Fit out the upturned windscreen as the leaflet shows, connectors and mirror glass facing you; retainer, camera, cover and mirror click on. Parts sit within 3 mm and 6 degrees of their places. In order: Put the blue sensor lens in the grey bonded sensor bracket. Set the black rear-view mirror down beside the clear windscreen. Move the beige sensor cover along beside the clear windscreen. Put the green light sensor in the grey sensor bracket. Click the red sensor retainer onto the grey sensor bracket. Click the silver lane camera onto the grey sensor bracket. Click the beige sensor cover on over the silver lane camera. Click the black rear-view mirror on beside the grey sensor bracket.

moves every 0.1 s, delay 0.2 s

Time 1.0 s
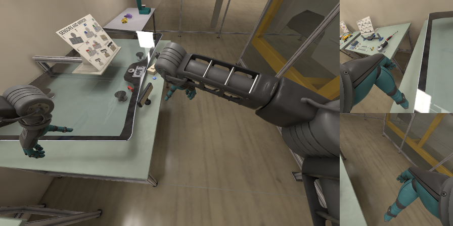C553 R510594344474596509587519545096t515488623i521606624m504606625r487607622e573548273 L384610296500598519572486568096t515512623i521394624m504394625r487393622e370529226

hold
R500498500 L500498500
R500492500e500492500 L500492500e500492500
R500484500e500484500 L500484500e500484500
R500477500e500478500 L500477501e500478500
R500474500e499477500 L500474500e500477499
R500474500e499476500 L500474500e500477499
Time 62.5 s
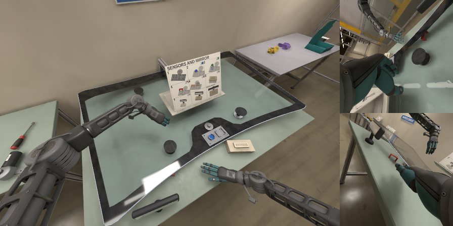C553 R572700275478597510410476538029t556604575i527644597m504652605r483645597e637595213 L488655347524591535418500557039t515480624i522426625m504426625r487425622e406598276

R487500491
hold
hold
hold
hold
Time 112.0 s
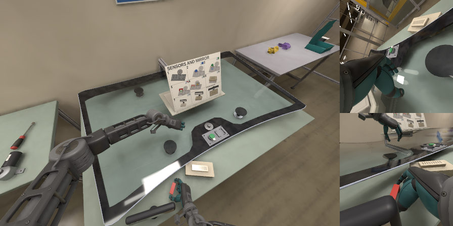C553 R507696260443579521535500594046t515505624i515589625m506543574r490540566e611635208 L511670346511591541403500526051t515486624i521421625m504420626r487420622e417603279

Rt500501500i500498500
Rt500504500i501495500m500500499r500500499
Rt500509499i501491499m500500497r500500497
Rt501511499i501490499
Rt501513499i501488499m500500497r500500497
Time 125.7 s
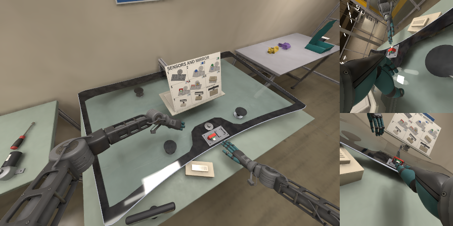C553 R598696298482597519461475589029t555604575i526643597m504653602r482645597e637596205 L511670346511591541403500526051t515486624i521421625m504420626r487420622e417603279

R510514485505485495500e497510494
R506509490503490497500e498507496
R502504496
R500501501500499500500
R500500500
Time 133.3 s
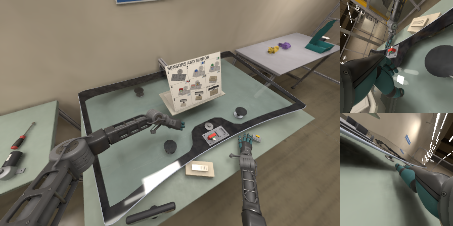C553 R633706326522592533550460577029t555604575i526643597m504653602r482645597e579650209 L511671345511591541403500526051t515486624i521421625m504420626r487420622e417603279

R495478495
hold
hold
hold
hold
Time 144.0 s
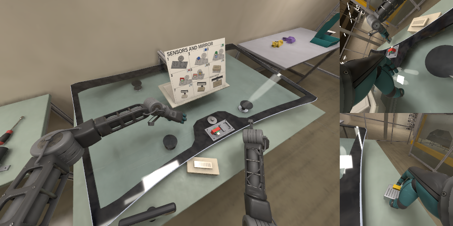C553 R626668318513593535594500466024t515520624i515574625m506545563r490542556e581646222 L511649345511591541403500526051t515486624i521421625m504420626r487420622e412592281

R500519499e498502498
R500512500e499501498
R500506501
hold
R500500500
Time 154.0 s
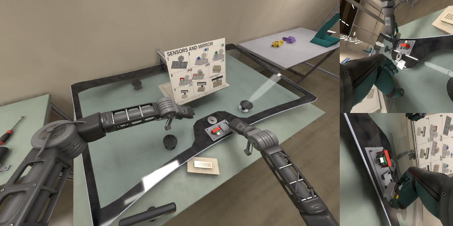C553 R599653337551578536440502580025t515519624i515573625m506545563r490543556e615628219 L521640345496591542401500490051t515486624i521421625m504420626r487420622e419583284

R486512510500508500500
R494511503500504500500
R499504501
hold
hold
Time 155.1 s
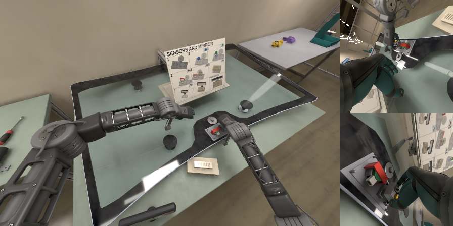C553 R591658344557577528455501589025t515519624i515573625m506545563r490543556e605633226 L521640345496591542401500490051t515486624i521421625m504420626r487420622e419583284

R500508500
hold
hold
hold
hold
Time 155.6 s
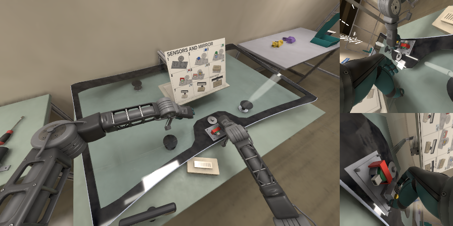C553 R591661344558576529455501589025t515519624i515573625m506545563r490543556e604634225 L521640345496591542401500490051t515486624i521421625m504420626r487420622e419583284

hold
Rt502520496i502480495m500500501r500500501
R501503500t504531491i504470490
R501506500t504533490i505468489
R501510500m500500499r500500499
R501514500i503469489
R500518499
Rr500501500
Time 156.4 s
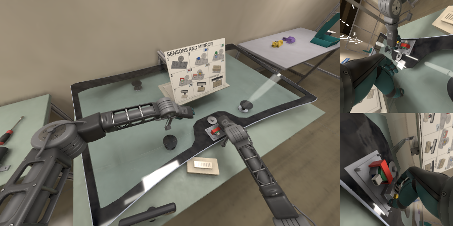C553 R591661344558576529455500589024t517520624i520572625m506545563r490543556e604634225 L521640345496591542401500490051t515486624i521421625m504420626r487420622e418583284

hold
R502514498
Rt504533490i502471490
hold
hold
R502509499t504532491i503472491
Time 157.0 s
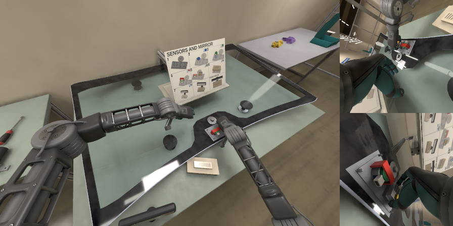C553 R591662344558576530455499590024t514519624i516571625m506545563r490544556e603635224 L521640345496591542401500490051t515486624i521421625m504420626r487420622e419584284

R503504499
R503499499
R503496500t504529492i504474492
R503496500t503527493i504475493
Rt502525494i504476494
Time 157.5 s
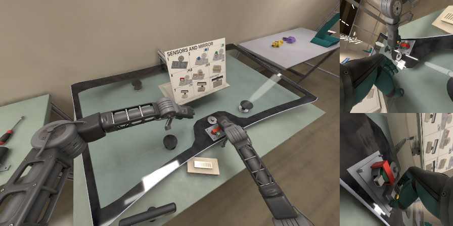C553 R591662344558576529455501589024t514519624i514572625m506545563r490544556e604634225 L521640345496591542401500490051t515486624i521421625m504420626r487420622e419583284

Rt502524495i504477494
Rt501522495i503478494
Rt501520495i503479494
Rt500520496i502480495
Rt500519496
Rt500522494i502476493
Rt500517496i502481495
Rt500506499i501494499
Rt500499500i500501500
Rt500497500i500503500
Rt500495500i500505500
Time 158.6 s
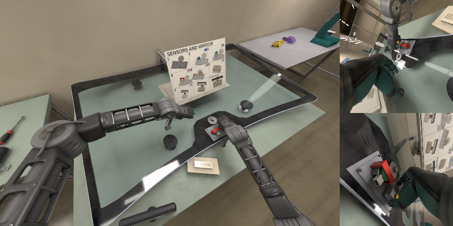C553 R591662344558576529455501589025t515519624i516574625m506545563r490544556e604634225 L521640345496591542401500490051t515486624i521421625m504420626r487420622e419583284

Rt500491500i500508500m500499505r500498504
Rt500494500i500506500m500499506r500497506
Rt500497500i500503500m500500506r500497507
R499499500m500500506r500499505
R500494500t500501500i500499500m500500505r500500504
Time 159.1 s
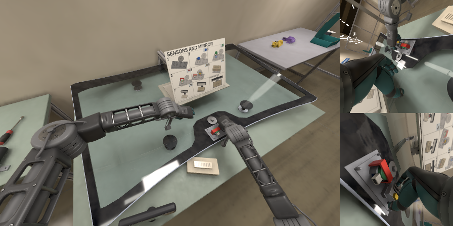C553 R592661344558576529455501589037t515511624i515582625m506544568r490541561e604634225 L521640345496591542401500490051t515486624i521421625m504420626r487420622e419583284

R500487500m500499504
R500484500
R501485501t500506500i500494500
R506491505t500512500i500488500
R510498508i500488500
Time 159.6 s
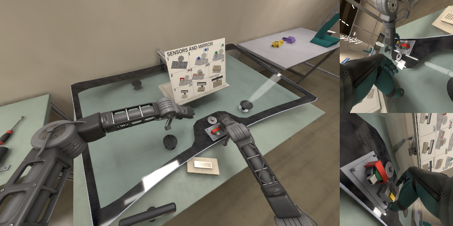C553 R592656344558576529455501589035t515512624i515581625m506543574r490540566e605633226 L521640345496591542401500490051t515486624i521421625m504420626r487420622e419583284

R508501506t500510500i500488500
R503501502t500510500i500489500
R500504500t500510500i500495500
R500508500t500504500i500495500
R500511500t500503500
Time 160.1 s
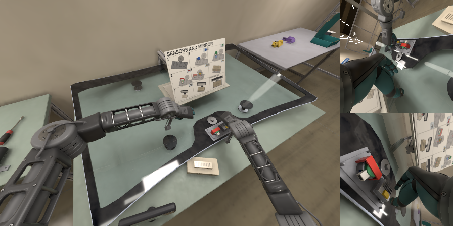C553 R595655346558576529455501589010t515528625i515563626m506543574r490540566e606632228 L521640345496591542401500490051t515486624i521421625m504420626r487420622e419583284

R500511500t500504498i501492498
R500513499t501510497i502489497m500500497r500500497
R500516497i501492498
R500515496t502507498i501491497m500500497r500500497
Rm500500497r500500497
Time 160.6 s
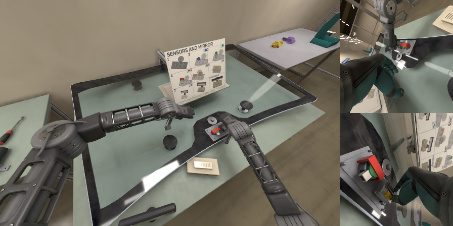C553 R595658347558576530455500589000t513536623i516558625m507543572r490541564e605633227 L521640345496590542401500490051t515486624i521421625m504420626r487420622e419584284

Rt503501500i501495498m500500497
Rt503499500i501497499m500500497r500500497
Rt502498501m500500497r500501498
Ri500498500
R499509495t502499501i500497500r500501500
R499503495
R499496496t502498501i500498500m500500501r500500501
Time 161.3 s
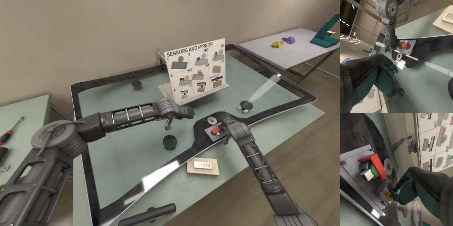C553 R595659347558576530455499589000t513538623i516557625m507544566r490542559e605633227 L521640345496590542401500490051t515486624i521421625m504420626r487420622e418584284

R499490496t502496501i500499499m500500502r500500502
R500486498t502498501i500501499m500500503r500499502
R501489500t501497501i500505500m500501505r500499505
Rt500498501i499504501r500499505
Rm499501503
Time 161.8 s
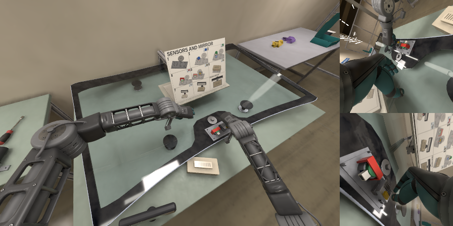C553 R595654346558576529455501589000t515535624i516557624m507544570r490541562e606631228 L521640345496591542401500490051t515486624i521421625m504420626r487420622e419583284

Rm499500502
hold
hold
Rm500499501
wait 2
R493502497
R487504494
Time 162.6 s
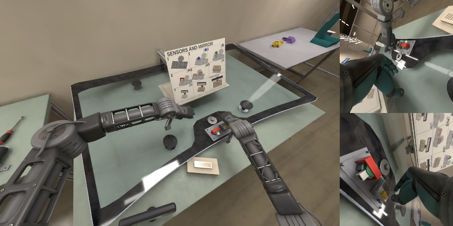C553 R595654346558576529455501589003t515533625i516560625m506543574r490540566e606631228 L521640345496591542401500490051t515486624i521421625m504420626r487420622e419583284

R485506492
R488508493
R493509496
R497511499
R499513500
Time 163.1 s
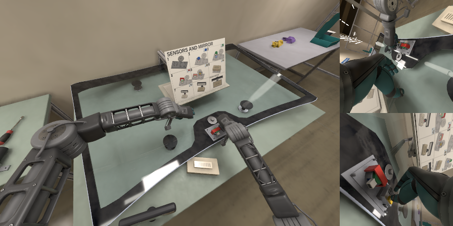C553 R589657343558576529455501589004t513533624i516560625m506543574r490540566e604634226 L521640345496591542401500490051t515486624i521421625m504420626r487420622e419583284

R501516499t504501500
Rt507502500
R504513499t511503500
Rt513503500
Rt514504500
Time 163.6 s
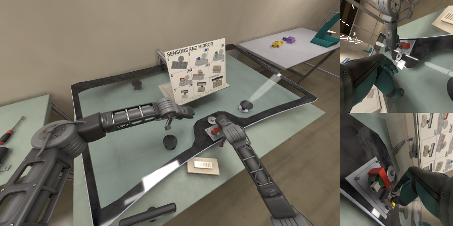C553 R588658343559576529455500589005t507531624i516560625m506543574r490540566e603635226 L521640345496591542401500490051t515486624i521421625m504420626r487420622e419584284

Rt516504500
Rt517505500i500501500
R504511499t518506500
R504506499t519506500
R503499499t520506500
R501493499
R498490499t515504499
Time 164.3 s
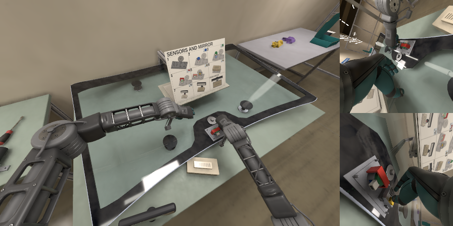C553 R589657343559575528455501589003t515534624i516560625m506543574r490540566e604634226 L521640345496590542401500490051t515486624i521421625m504420626r487420622e418583284

R498493499
Rt492498500
Rt487496501
Rt488496501
hold
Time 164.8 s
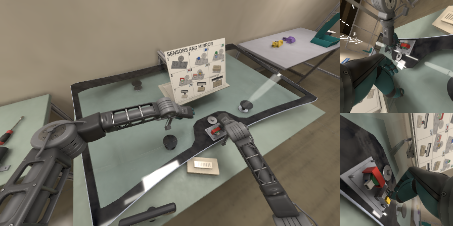C553 R589654343558576529455501589001t521535624i516560625m506543574r490540566e604633227 L521640345496591542401500490051t515486624i521421625m504420626r487420622e418583284

hold
hold
R493493491500503500500t499488500i499511500
R485487480499506500500t499480500i499519500
R476491469499508501500
R470499461500511501500
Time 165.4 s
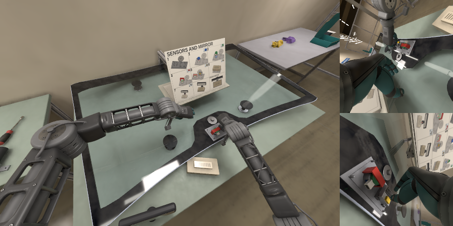C553 R587652340559576527457501590012t515528625i515566625m506543574r490540566e603634226 L521640345496591542401500490051t515486624i521421625m504420626r487420622e418583284

R466505456500512501500i500503500
R466507456499512501500
R467508457499512501500
R467509457499513501500
R466511457499513501500
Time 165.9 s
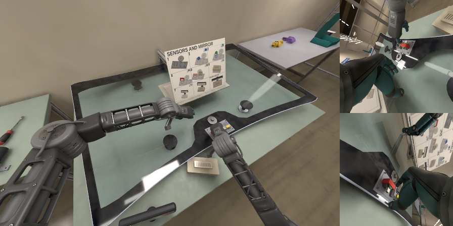C553 R571652319561578515476500597033t514513625i515580626m506543574r490540566e595642217 L521640345496591542401500490051t515486624i521421625m504420626r487420622e419583284

R466511457500512501500
R467512457500512500500e478511486
R469513459499512500500e478510487
R473512465499510501500e475510485
R478511472499508501500e472510480
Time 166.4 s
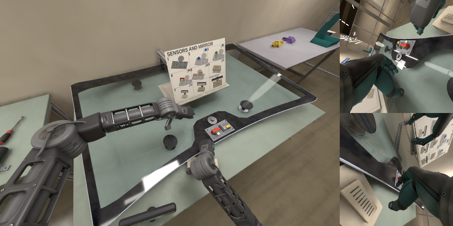C553 R553658295562579502498500600033t514513625i515580626m506543574r490540566e583649210 L521640345496591542401500490051t515486624i521421625m504420626r487420622e419583284

R488507484500505500500e479507485
hold
hold
R501499501
hold
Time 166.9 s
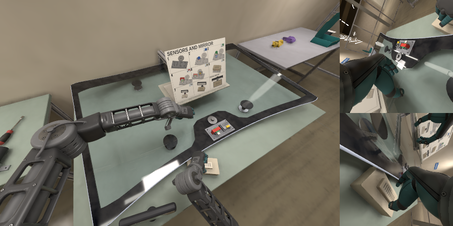C553 R546661285561579495508500600033t515513625i515580626m506543574r490540566e575652204 L521640345496591542401500490051t515486624i521421625m504420626r487420622e419583284

hold
R500500500
hold
hold
R499509500e493501492
R498516501e488503485
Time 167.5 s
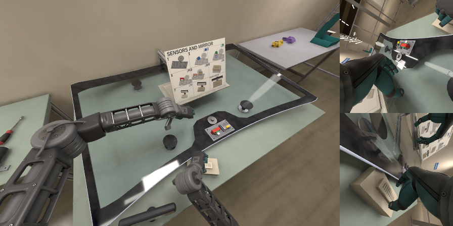C553 R546661285561579495507500600033t515513625i515580626m506543574r490540566e575652204 L521640345496591542401500490051t515486624i521421625m504420626r487420622e419583284

R497516500e491502488
R499512500
R501506501500500500500
hold
hold
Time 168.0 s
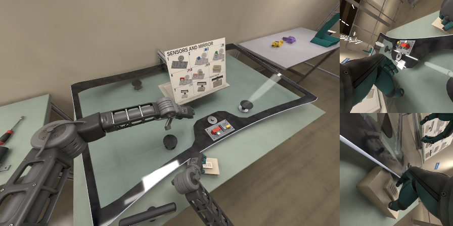C553 R545668286561579495508500600033t514513625i515580626m506543574r490540566e572653199 L521640345496591542401500490051t515486624i521421625m504420626r487420622e419583284

Rt501507500i500494500
Rt501513500i500488500
Rt501513500i500487500
Rt501505499i501495499
Rt501509498i501491498m500500498r500500498
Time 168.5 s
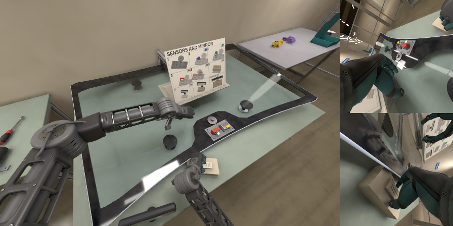C553 R545668286561579495508500600020t514522625i515571626m506543574r490540566e572653199 L521640345496591542401500490051t515486624i521421625m504420626r487420622e419583284

Rt502514496i502487496m500500497r500500497
Rt501509498i501492498m500500497
Rt501507499i501494499m500500497r500500497
Rm500500497r500500497
Rm500500497
Rm500500497r500500497
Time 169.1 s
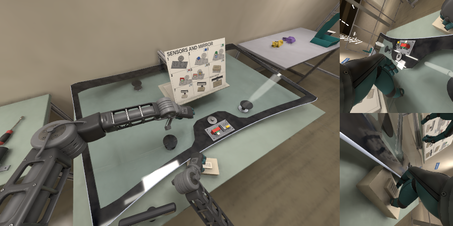C553 R545668286561579495508500600018t515523624i515570625m506543569r490540561e572653199 L521640345496591542401500490051t515486624i521421625m504420626r487420622e419583284

R501500498
R506499488m500500497r500501498
R511496479
R509484483e504499487
R504472493m500501499r500501499e493501498
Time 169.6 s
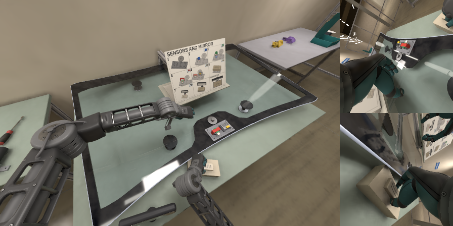C553 R547667281561579495507500600018t515523624i515570625m506543565r490541558e575652195 L521640345496591542401500490051t515486624i521421625m504420626r487420622e419583284

R500465501500500500500i500492498
R501465504500499500500t501509498i501490498m500501499r500501499
R510470516500496500500t500511497i501489497m500501499r500501499
R518476530500492500500t501513497i502487497
R523481541500489499500t501515497i502486497e507497523
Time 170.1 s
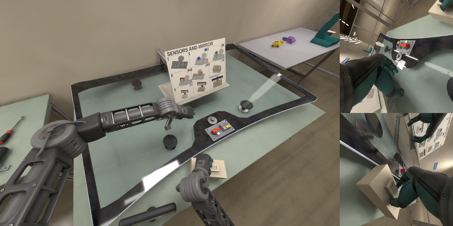C553 R550651282561579497505500600019t515523624i515570625m506545564r490543557e572652199 L521640345496591542401500490051t515486624i521421625m504420626r487420622e419583285

R526486545500488499500t501516496i502485496e508496522
R526490545500488500500
R527491546501488500500i502484496
R527491547501488500500
R528492547501487500500
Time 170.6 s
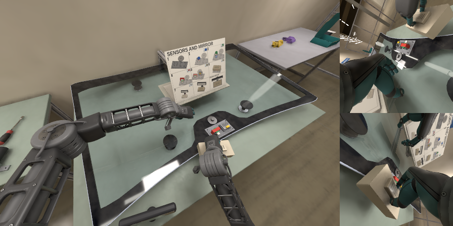C553 R563644306561579509484501599018t515524624i515569625m506545563r490543556e578650212 L521640345496590542401500490051t515486624i521421625m504420626r487420622e419583284

R527494547500487500500
R528496547500487500500
R526497545501488501500
R524500540501489501500
R517507529501492500500
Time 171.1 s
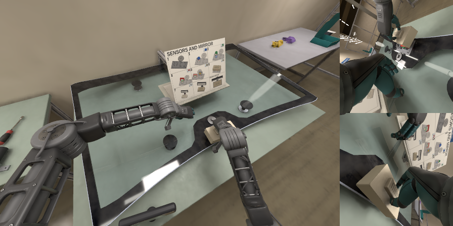C553 R577641331557579522462501593018t515524624i516569625m506545563r490543556e586644225 L521640345496590542401500490051t515486624i521421625m504420626r487420622e419583284

R510512517501495500500
R504511507
hold
hold
hold
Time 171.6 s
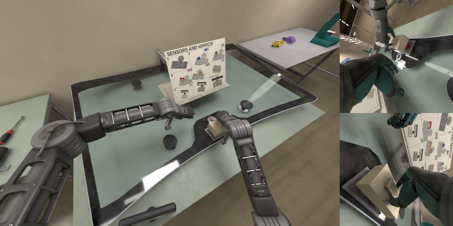C553 R582644340555579527455500589018t515524624i516569625m506545563r490543556e589641227 L521640345496591542401500490051t515486624i521421625m504420626r487420622e419583284

hold
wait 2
R501506500500500499500
R501513500
R501516500500500499500
R501513500
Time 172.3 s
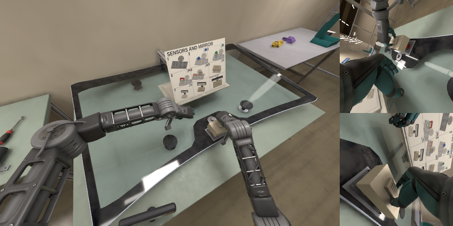C553 R583647339555579527455501589018t515524624i516569625m506545563r490543556e589642226 L521640345496591542401500490051t515486624i521421625m504420626r487420622e419583284

R501511500500499499500
R501509500
R500509500500500500500
R500509500
R499506500
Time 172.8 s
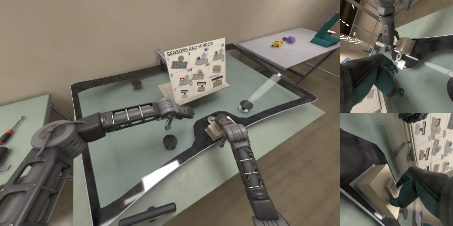C553 R583653339556578528454501589018t515524624i516569625m506545563r490543556e589643224 L521640345496591542401500490051t515486624i521421625m504420626r487420622e419583284

R500502500
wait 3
Rt502526492i504474491
R500501500t504537485i506463484
R500504500t504538484i506463483
R500508500t504539484i506462482
R500510500t504538485i506463484
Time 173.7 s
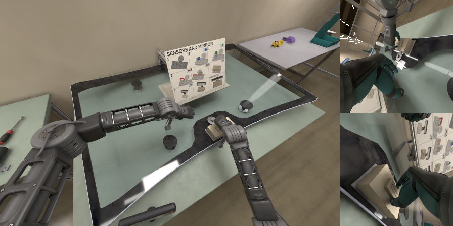C553 R583655340556578528454501589017t515524624i515569625m506545563r490543556e589643223 L521640345496591542401500490051t515486624i521421625m504420626r487420622e419583284

R501512500t504536486i506466485
R501512499t505533488i506469488
R501512499t504530490i504472490m500500499
Rt505528491i505474491r500500499
Rt504526492i504476492
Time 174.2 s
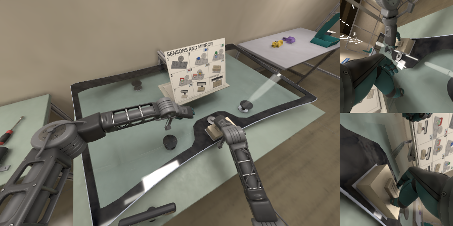C553 R583655340556578529455500589018t513524624i514568625m506545563r490543556e589644223 L521640345496591542401500490051t515486624i521421625m504420626r487420622e419583284

Ri504477492
hold
Rt505529491i505474491
R501507499t505531490i505472490
R501503499t505532489i505471489
R501500499
R501496499
hold
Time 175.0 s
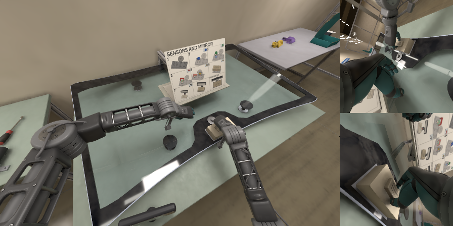C553 R583655339556578528455500589018t514524624i515568625m506545562r490543555e589643223 L521640345496591542401500490051t515486624i521421625m504420626r487420622e419583284

R501496500t503530490i505471489
Rt502529491i504472490
hold
Rt501527491i503473490
Rt502525492i505474491
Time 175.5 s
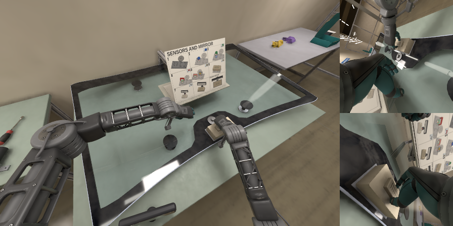C553 R583655339556578527454501589017t515525624i515569625m506545562r490543555e589643223 L521640345496591542401500490051t515486624i521421625m504420626r487420622e419583284

Rt501523493i504476492
Rt501522493
Rt500523493
Rt501518495i503480494
Rt500507499i501492499
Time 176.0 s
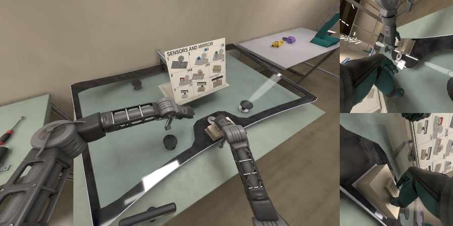C553 R583655339556578527454501589018t515524624i515569625m506545562r490543555e589643223 L521640345496591542401500490051t515486624i521421625m504420626r487420622e419583284

Rt500499500i500501500
Rt500497500i500503500
Rt500496500i500504500
Rt500491500i500507500m500499505r500498504
Rt500494500i500505500m500498507r500497506
Rt500497500m500498508r500497507
